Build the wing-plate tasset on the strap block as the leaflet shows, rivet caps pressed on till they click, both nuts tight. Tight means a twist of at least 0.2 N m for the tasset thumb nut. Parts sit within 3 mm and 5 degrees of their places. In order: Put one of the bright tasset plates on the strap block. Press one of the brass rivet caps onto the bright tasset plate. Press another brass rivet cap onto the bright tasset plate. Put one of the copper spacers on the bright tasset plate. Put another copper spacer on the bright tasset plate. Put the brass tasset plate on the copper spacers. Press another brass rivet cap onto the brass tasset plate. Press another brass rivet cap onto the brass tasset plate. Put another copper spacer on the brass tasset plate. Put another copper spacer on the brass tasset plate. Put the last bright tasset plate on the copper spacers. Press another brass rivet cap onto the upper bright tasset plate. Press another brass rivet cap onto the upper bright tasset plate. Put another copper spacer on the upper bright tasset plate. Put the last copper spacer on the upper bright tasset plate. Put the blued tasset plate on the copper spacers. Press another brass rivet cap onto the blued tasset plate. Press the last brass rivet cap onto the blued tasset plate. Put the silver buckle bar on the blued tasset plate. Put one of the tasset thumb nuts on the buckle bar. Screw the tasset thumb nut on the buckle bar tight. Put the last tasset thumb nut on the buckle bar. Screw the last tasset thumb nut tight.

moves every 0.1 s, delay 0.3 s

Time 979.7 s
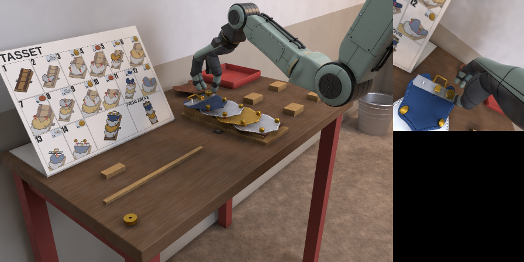C526 R509601540500600501432500573032t512531648i531583650m508582650r487549580e583569457

R488501504t505505500
R491500509t503508499
R495500512t500507499
R500499514t498508499
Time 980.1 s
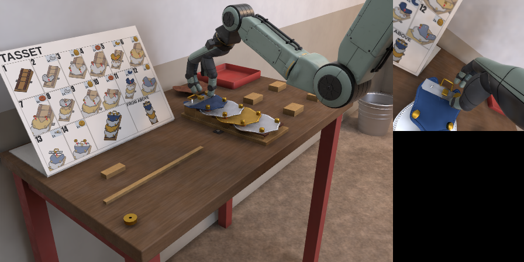C526 R504601537500600500432500573042t519521650i531583650m508582650r487549580e582569456

R505499514t496507499
R510499512t492507499
R515500509t490505499
R518500505t484505499
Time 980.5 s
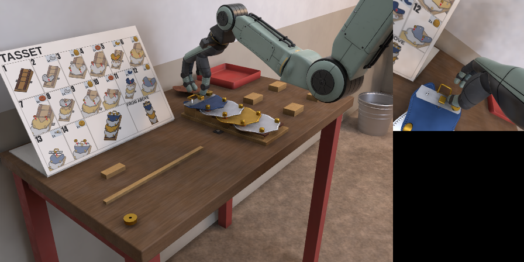C526 R501601541500600500432501573037t528527649i531583650m508582650r487549580e579567459

R519500502t481501499
R515500493t482492501
R509502486t489487502
R501501484t495489501
